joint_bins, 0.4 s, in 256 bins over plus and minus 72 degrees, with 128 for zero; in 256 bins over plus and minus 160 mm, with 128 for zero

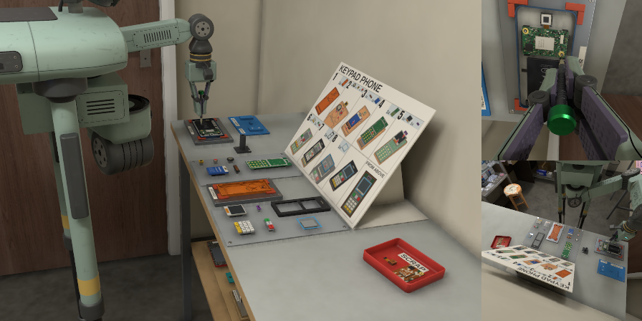R joints -104 111 72 109 64 99 83, 531 299 937, 0 0 -100, -100 6 0, 6. Torso joints 558. Base. Camera 26 -1025 1420, 40 81 -42, 90 -43 3

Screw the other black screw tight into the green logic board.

126 128 127 131 127 127 37 1 128 128 128 128
